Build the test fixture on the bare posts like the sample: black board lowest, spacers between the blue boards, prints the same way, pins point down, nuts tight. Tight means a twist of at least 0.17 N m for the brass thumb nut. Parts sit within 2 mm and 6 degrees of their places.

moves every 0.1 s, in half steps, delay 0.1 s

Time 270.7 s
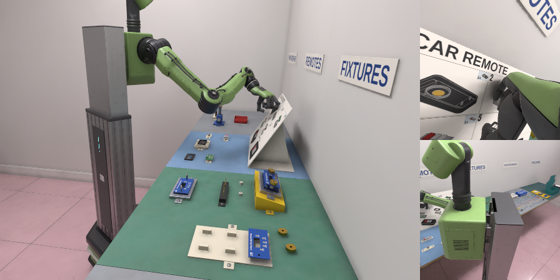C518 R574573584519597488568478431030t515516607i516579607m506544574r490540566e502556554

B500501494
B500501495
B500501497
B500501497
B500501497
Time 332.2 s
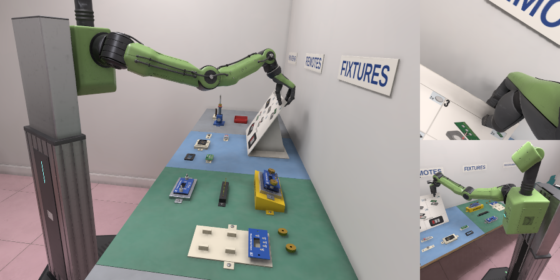C518 R585556566500600510600501491003t515534625i521554627m504552625r488550622e497529531

hold
hold
Ri499493498
hold
hold
Rt502512496i498489496r500500501
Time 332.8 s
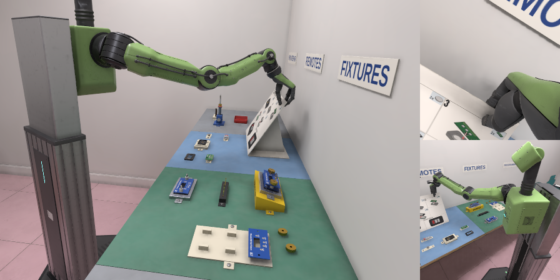C518 R585556566500600510600501491003t515534625i521553626m504552625r487551623e497529531

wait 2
R497502482496500499500i499491497r500497498
R496502464492502499500
R496502452490502500500
R496500452490502500500i499489496r501500500
R496500452490502500500
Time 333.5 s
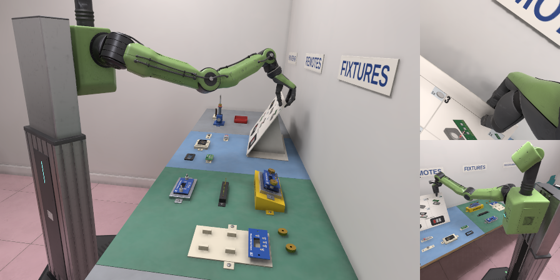C518 R585556558499600503599501489004t517533625i521554627m504552625r487549621e498532526

R496500452490502500500t498512496r501500500
R494500452488502500500
R495498450488502500500
R496498452490502500500
R496498452490502500500t496512496i500492497r499500500
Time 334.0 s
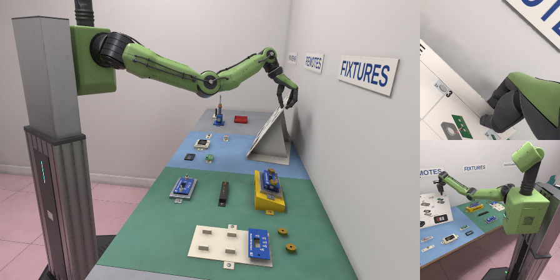C518 R584556545499600494599501487003t518533625i521552626m504552625r488549621e498534520

R494500452488502500500
R494498452488502500500
R496498456490502500500t495511496
R498498464492502499500t495511497r501498499
R498498478
